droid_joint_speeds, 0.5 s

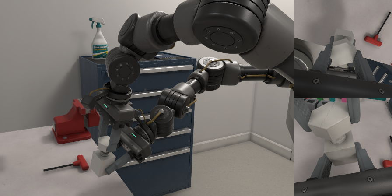R joints 93 -19 -112 60 -12 -19 -82, 631 321 69, 55 74 -39, 84 -48 27, 43. L joints -48 145 46 93 -57 23 23, 615 333 141, 26 -8 -96, 80 -54 26, 43. Torso joints 526. Camera 298 928 435, 32 -91 -26, -94 -33 0

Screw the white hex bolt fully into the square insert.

[0.00, 0.00, 0.00, 0.00, 0.00, 0.00, 0.00, 0.70, 0.02, 0.02, -0.07, 0.01, 0.06, 0.02, -2.08, 0.64, 0.000]
